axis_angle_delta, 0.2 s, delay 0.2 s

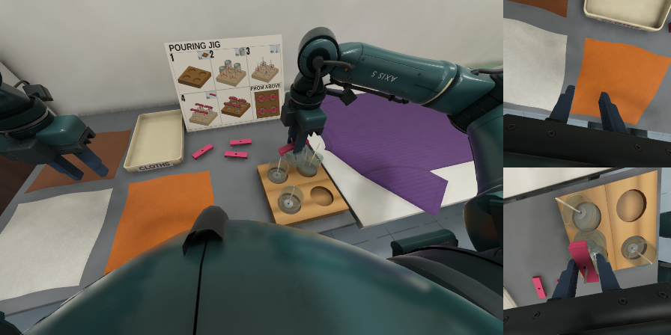R 395 -191 136, -1 -2 -100, -100 -3 1, 29. L 380 279 163, 0 1 -100, 0 -100 -1, 39. Base. Head -12 52. Camera 102 -16 446, 61 -12 -78, -20 -98 0

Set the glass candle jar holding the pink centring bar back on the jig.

right position: 7.0 4.6 -0.9; rotation: 0.52 -0.46 -0.72 1.3; gripper: 3.8
left position: 0.1 0.1 0.0; rotation: -0.89 0.46 0.04 0.1
base: 0.0 0.0 0.0
head: 0.2 0.0
